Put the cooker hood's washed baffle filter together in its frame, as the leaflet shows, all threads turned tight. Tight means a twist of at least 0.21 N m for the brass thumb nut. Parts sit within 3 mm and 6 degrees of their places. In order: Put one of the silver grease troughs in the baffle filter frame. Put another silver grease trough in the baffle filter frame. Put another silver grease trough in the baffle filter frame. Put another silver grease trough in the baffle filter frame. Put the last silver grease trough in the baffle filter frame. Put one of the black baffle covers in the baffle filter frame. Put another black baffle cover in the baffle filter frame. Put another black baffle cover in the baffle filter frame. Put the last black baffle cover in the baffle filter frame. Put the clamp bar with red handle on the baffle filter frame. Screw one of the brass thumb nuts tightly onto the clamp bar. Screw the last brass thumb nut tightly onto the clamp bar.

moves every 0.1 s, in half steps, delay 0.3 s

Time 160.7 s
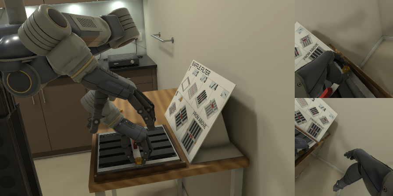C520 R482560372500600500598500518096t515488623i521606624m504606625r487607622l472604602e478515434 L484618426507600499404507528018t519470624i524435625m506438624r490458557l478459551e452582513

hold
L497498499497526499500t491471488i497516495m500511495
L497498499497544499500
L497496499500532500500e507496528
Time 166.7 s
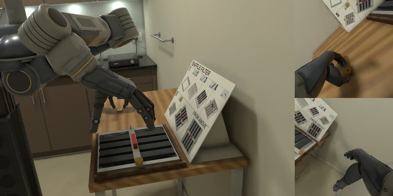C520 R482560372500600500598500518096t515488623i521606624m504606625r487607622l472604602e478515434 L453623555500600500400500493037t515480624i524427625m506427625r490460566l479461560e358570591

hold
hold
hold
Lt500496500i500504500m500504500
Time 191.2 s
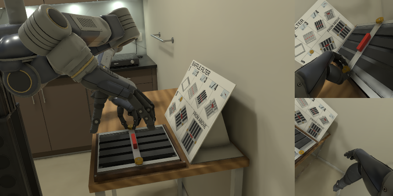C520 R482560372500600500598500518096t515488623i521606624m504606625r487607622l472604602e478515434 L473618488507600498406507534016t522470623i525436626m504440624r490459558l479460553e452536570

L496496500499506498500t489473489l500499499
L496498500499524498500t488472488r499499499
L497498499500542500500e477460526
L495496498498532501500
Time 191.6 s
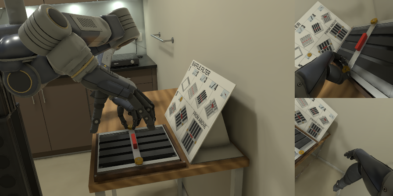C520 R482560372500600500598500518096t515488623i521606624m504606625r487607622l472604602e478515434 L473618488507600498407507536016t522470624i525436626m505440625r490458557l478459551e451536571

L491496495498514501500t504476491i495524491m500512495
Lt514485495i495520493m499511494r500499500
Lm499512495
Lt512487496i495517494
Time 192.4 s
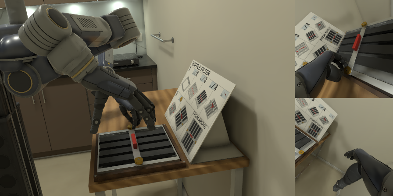C520 R482560372500600500598500518096t515488623i521606624m504606625r487607622l472604602e478515434 L474617488507600497417508555000t505450617i524438626m505445624r490457556l478458551e448531575

Lt508545505i500484499m501483500r500500505
Lt510540501m500494500
Lt507512500i499498500m500498500r500500502l500500501
Lt503497501r500500501
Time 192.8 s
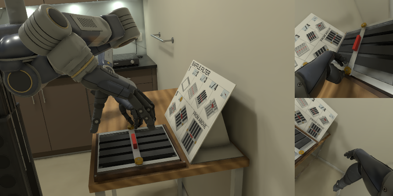C520 R481560372500600500598500518096t515488623i521606624m504606625r487607622l472604602e478515434 L473617488506600496417507556042t508477623i524419626m506419625r490460564l478461558e448531574

Lt501490501
L498496501
L498484501
L496466500
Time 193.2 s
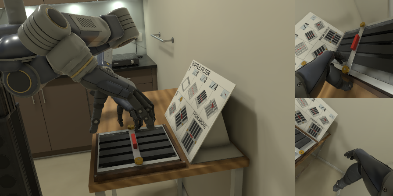C520 R482560372500600500598500518096t515488623i521606624m504606625r487607622l472604602e478515434 L473617488506600496417507555065t516496624i524416625m506415625r490460566l478461559e448531574

L491442500500498500500e486436493
L483424501501494502500e477420493
L460414499502486504500e476454505
L437414497503480505500e487500515
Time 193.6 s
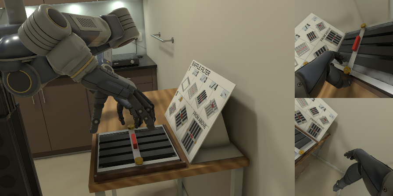C520 R482560372500600500598500518096t515488623i521606624m504606625r487607622l472604602e478515434 L472612488506600496417507555060t516491624i524416625m506415625r490460566l478461559e446523574

L426422498503478507500e503524507
L427434500503476507500e517514490
L447460501503484505500e517510481
L471484500502492504500e513510485
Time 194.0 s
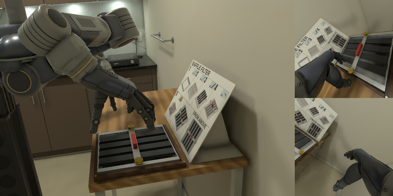C520 R481560372500600500598500518096t515488623i521606624m504606625r487607622l472604602e478515434 L462593488504600498411504545060t516491624i524416625m506415625r490460566l478461559e443519576

Le508512494
L496500500
hold
hold
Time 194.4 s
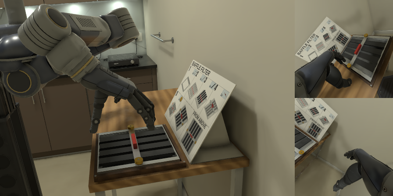C520 R482560372500600500598500518096t515488623i521606624m504606625r487607622l472604602e478515434 L453586488500600500406501535060t516491624i524416625m506415625r490460566l478461559e446521573

hold
hold
hold
hold
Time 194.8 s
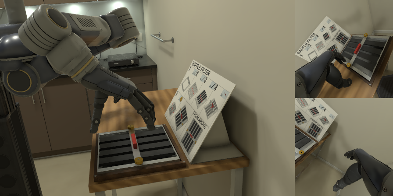C520 R482560372500600500598500518096t515488623i521606624m504606625r487607622l472604602e478515434 L453586488500600500406500535060t516491624i524416625m506415625r490460566l478461559e447521573

hold
hold
hold
hold
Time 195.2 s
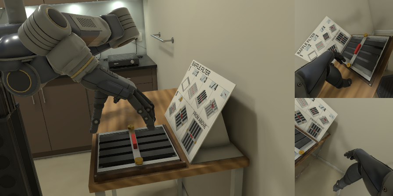C520 R482560372500600500598500518096t515488623i521606624m504606625r487607622l472604602e478515434 L453586488500600500406500535060t516491624i524416625m506415625r490460566l478461559e447521573

hold
hold
hold
hold
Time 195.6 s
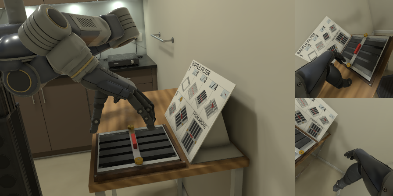C520 R482560372500600500598500518096t515488623i521606624m504606625r487607622l472604602e478515434 L453586488500600500406500535060t516491624i524416625m506415625r490460566l478461559e447521573

done
